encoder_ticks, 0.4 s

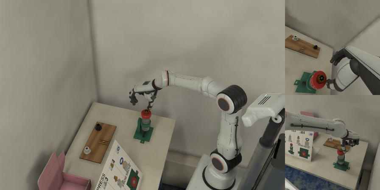R joints 23 4 114 15 34 -46, 604 -165 206, 0 -1 -100, 100 -6 0, 69, tips 15 23 176, 33 114 178, 9 113 178, -14 57 94, -30 55 84. Torso joints 503. Base. Camera 24 1008 1593, 31 -63 -71, -88 -47 3
2312,2093,3342,2220,2430,1527,69,15,23,176,33,114,178,9,113,178,-14,57,94,-30,55,84,503,0,0,2048

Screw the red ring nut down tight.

2345,2054,3390,2343,2519,1233,69,21,22,176,33,111,178,9,111,178,-14,57,94,-30,55,84,503,0,0,2048
